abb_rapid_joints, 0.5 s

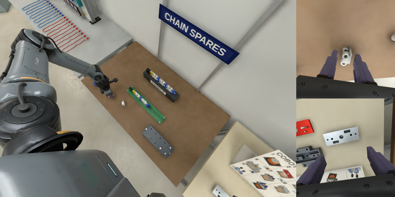R joints -59 123 1 107 -26 2 127, 340 -486 187, 0 0 -100, 0 100 0, 94. L joints 56 75 -121 90 -26 -8 -93, 240 525 39, 0 0 -100, -27 -96 0, 38. Torso joints 674. Base. Head 47 69. Camera 198 41 921, 25 27 -93, 73 -68 0
T_ROB_R: MoveAbsJ [-58.8,123.4,0.5,106.7,-26.1,1.6,127.1], vmax, fine, tool0;
T_ROB_R: g_MoveTo 94.0;
T_ROB_L: MoveAbsJ [56.4,75.5,-121.4,90.3,-26.1,-8.2,-93.1], vmax, fine, tool0;
T_ROB_L: g_MoveTo 38.0;
Set_torso [674.0];
Set_base [0.0,0.0,0.0];
Set_head [46.9,68.7];

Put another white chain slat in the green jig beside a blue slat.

T_ROB_L: MoveAbsJ [56.4,75.5,-121.4,90.4,-26.1,-8.2,-93.1], vmax, fine, tool0;
T_ROB_L: g_MoveTo 0.0;
Set_base [0.0,-0.1,0.0];
